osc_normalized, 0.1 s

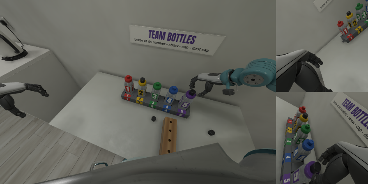R 382 -381 235, 0 0 -100, 96 27 0, 40, tips 15 20 124, 21 76 126, 4 76 126. L 397 373 293, 0 0 -100, -90 43 0, 85, tips 15 3 124, 21 -97 125, 4 -97 125. Base. Camera 128 -13 620, 61 -11 -78, -18 -98 0

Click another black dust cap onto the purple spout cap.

[0.020, 0.006, -0.029, 0.000, 0.000, 0.000, 0.20, 0.000, 0.000, 0.000, 0.000, -0.007, -0.004, 0.000, 0.000, 0.000, 0.000, 0.000, 0.000, 0.000, 0.000, 0.000, -0.76, 0.000, 0.000, 0.000, 0.000, 0.000, 0.000, 0.000, 0.000, 0.000, 0.000, 0.000, 0.000]
